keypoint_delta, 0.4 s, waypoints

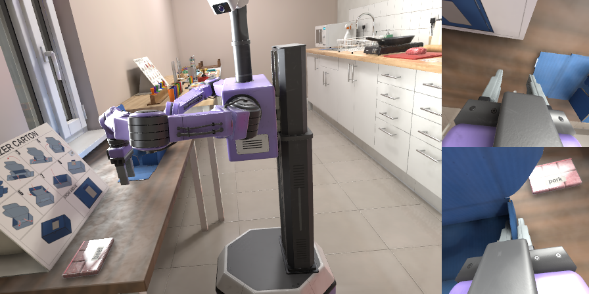R -398 424 1359, -69 72 4, 3 -3 100, 14. L -382 417 975, 0 100 0, 3 0 100, 54. Base. Camera 453, -4 33 94, 99 12 0

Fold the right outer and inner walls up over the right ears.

R499511500496497505496497496 L496502501501500499501500499 B500500500
